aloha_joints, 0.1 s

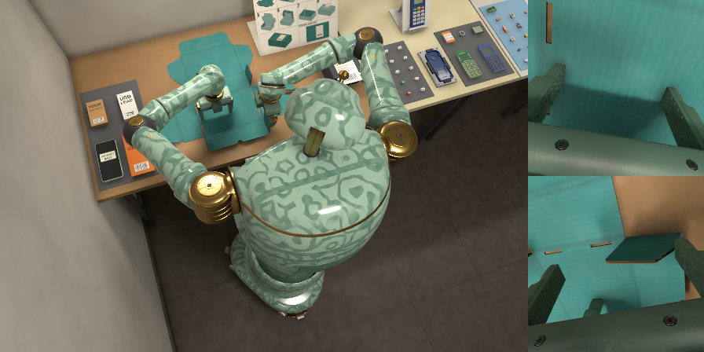R joints 103 16 -107 112 -130 91 -18, 427 -26 881, 18 -1 -98, -98 0 -18, 108. L joints 84 31 -93 94 105 -96 94, 500 137 815, 1 0 -100, 1 -100 0, 95. Torso joints 276. Base. Camera -213 252 2046, 32 -15 -93, -32 -95 4
[1.472, 0.550, -1.616, 1.646, 1.827, -1.681, 1.638, 0.86, 1.805, 0.283, -1.861, 1.958, -2.277, 1.586, -0.315, 0.99, 0.276, 0.000, 0.000, 0.000]

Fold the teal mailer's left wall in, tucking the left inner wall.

[1.455, 0.545, -1.621, 1.630, 1.810, -1.670, 1.622, 0.86, 1.837, 0.284, -1.842, 1.869, -2.223, 1.582, -0.411, 0.98, 0.276, 0.000, 0.000, 0.000]
